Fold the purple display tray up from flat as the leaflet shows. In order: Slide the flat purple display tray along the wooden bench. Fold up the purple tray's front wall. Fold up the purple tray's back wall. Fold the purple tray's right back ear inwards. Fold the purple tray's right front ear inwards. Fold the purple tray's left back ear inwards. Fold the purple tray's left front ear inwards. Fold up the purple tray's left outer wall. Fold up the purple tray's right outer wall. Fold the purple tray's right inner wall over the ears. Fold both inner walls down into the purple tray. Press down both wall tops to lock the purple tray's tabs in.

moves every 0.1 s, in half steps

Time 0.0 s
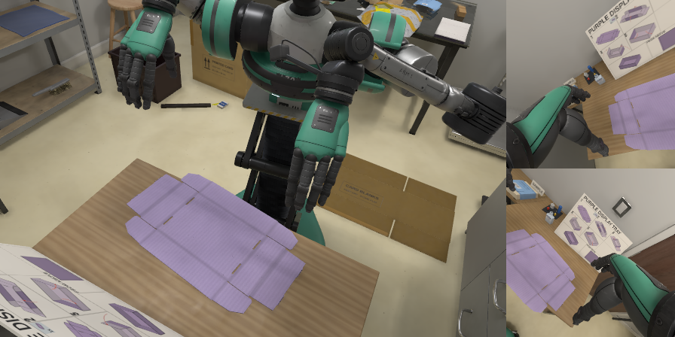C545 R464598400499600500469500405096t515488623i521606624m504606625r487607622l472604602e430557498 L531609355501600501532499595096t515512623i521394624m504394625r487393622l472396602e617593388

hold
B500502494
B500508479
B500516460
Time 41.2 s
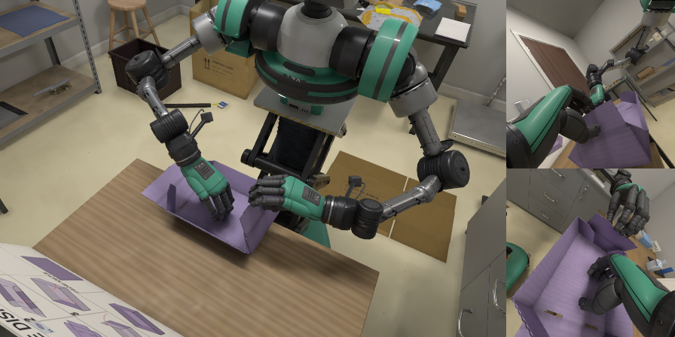C545 R491667386500600499583500445049t515515624i521579625m504580625r488580622l473582609e438634472 L520648374427564523562576481030t515475624i521430625m504430626r488429622l473427610e634649405

L575444458
Rm499501501 L545446469501496497500t500502501e529464491
L498464488502488492500
R501486502 L465486498504482486500
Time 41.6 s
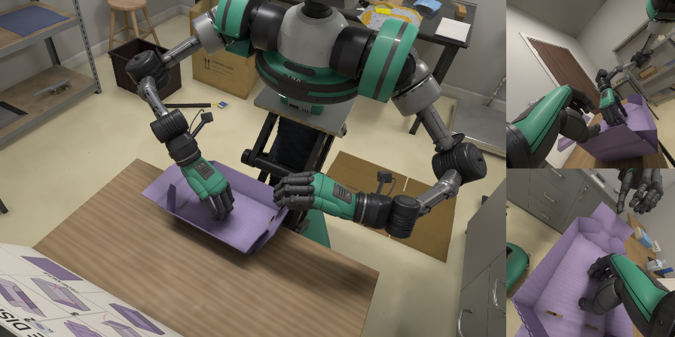C545 R491667386500600499583500445049t515514624i521579625m504580625r488580622l473582609e438634473 L529639368428566520564575483031t515476624i521430625m504430626r488429622l473427610e640642404

R503440505i499500501 L460502497506474481500t500501500
R497408511497500495500t501500500 L465510489507470478500
R487408523493500490500t500498500m501499500 L468512487507468478500
R471432536486504482500t499498500i500500499 L468514487505468479500
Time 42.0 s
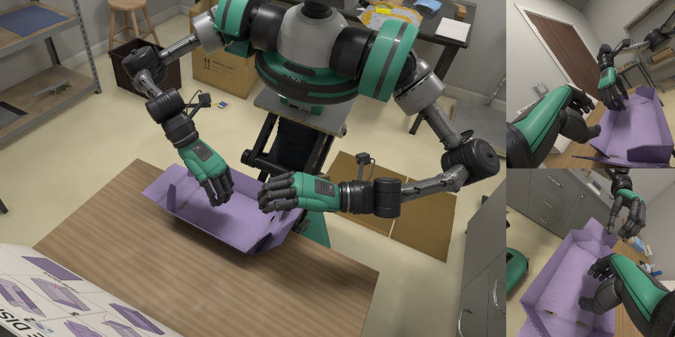C545 R490653388503600497583496445049t516516624i520579626m503581626r488580622l473582609e435630474 L522641366435575511576565500032t515477624i521430625m504430626r488429622l473427610e642635400

R455454547481506474500 L467514488504466478500
R445472554479508468500m500499499 L464514487506468477500
R441480556478508467500e481486626 L464512487506468477500
R442490558475508466500 L466514487507468478500
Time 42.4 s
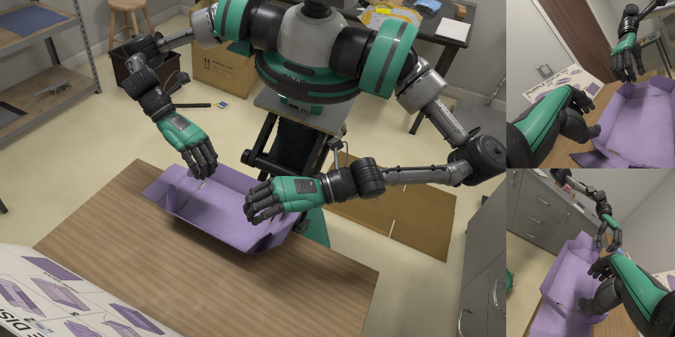C545 R481645398522596482577472443049t515514624i520579625m504579625r488580622l473582609e431628495 L515644363447585501583551520032t515477624i521430625m504430626r488429622l473427610e639629393

R441506559475508466500 L467514486505466479500
R442518561476508467500 L467514486507468478500
R441522559477508469500e509448602 L465514485506468477500
R441528556479508473500e507438578 L466514484506468477500
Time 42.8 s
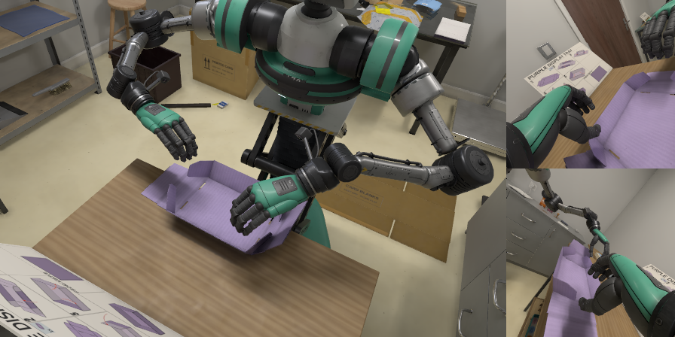C545 R471646409542584465565445447049t515514624i520579625m504579625r488580622l473582609e431621519 L509647360462592495583537541032t515477624i521430625m504430626r488429622l473427610e628633388

R445538550480506475500e511466555 L467514486505468479500
R448548548479502477500e523522540 L467514486505468479500
R448554551479500477500e538574534 L466516487506468477500
R455550547483500480500e544586527 L463514486506470477500
